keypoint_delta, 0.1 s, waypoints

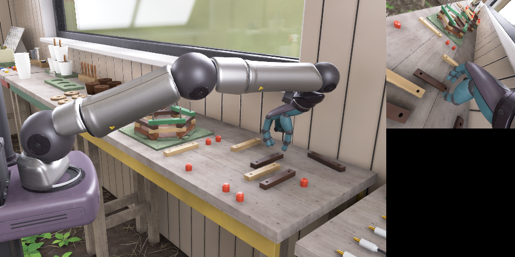R 239 375 963, 0 100 0, -63 0 77, 34, tips 15 22 125, 24 71 126, 6 71 126, -10 40 66, -22 39 60. Base. Camera 422, 0 32 95, 100 1 0

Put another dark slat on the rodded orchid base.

R501516500495500503501500496t500499500i500500500m499500500r500501500l500500500 B499500500
